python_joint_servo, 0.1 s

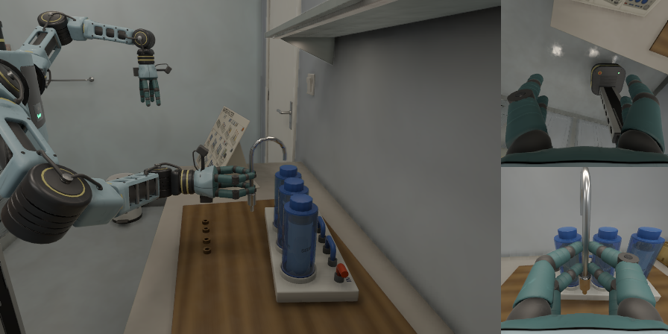R joints 28 55 -62 113 -42 -76 -169, 565 -313 191, 92 -40 -1, -40 -92 0, 3, tips 19 -8 131, 19 11 130, -19 11 131, -19 -9 130. L joints -23 130 27 103 -55 80 -63, 448 319 325, 0 0 -100, 0 -100 0, 112, tips 19 66 131, 19 -66 131, -19 -66 131, -19 66 131. Torso joints 752. Base. Camera 247 -970 470, 42 85 -32, 90 -44 0
right.servo_j([0.490, 0.965, -1.083, 1.967, -0.733, -1.332, -2.946])
right.gripper.move(0.003)
right.move_thumb(0.019, -0.008, 0.131)
right.move_index(0.019, 0.011, 0.130)
right.move_middle(-0.019, 0.011, 0.131)
right.move_ring(-0.019, -0.009, 0.130)
left.servo_j([-0.400, 2.269, 0.463, 1.800, -0.957, 1.403, -1.092])
left.gripper.move(0.112)
left.move_thumb(0.019, 0.066, 0.131)
left.move_index(0.019, -0.066, 0.131)
left.move_middle(-0.019, -0.066, 0.131)
left.move_ring(-0.019, 0.066, 0.131)
torso.move(0.752)
base.move(0.000, 0.000, 0.000)

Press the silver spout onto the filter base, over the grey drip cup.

right.servo_j([0.629, 0.674, -1.123, 1.687, -0.742, -1.328, -3.020])
right.gripper.move(0.000)
right.move_thumb(0.019, 0.010, 0.121)
right.move_index(0.019, -0.016, 0.115)
right.move_middle(-0.019, -0.018, 0.113)
right.move_ring(-0.019, 0.016, 0.115)
left.servo_j([-0.399, 2.268, 0.464, 1.799, -0.955, 1.404, -1.093])
